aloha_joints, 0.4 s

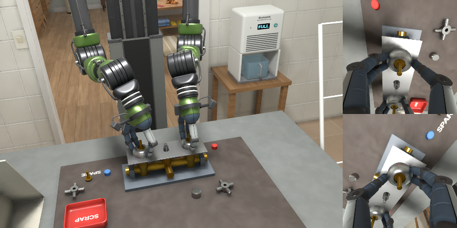R joints -14 11 97 14 -70 159, 575 -76 119, 0 0 -100, -83 -56 0, 44, tips 0 -32 145, 12 30 147, -12 29 147. L joints -19 12 96 -13 -71 -160, 576 72 119, -1 0 -100, 100 2 -1, 45, tips 0 31 146, 12 -31 147, -12 -30 147. Torso joints 790. Base. Camera 1346 -131 693, -84 17 -51, 22 98 -4
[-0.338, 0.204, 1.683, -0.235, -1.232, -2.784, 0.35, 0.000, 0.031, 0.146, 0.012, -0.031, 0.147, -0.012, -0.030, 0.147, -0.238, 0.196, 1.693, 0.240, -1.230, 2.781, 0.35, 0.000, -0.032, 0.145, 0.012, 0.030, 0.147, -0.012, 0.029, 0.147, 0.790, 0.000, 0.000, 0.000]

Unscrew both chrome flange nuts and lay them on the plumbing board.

[-0.424, 0.331, 1.506, -0.680, -1.655, -1.883, 0.21, 0.000, 0.017, 0.142, 0.012, -0.018, 0.144, -0.012, -0.019, 0.144, -0.151, 0.324, 1.516, 0.687, -1.659, 1.881, 0.21, 0.000, -0.018, 0.141, 0.012, 0.019, 0.144, -0.012, 0.020, 0.144, 0.790, 0.000, 0.000, 0.000]
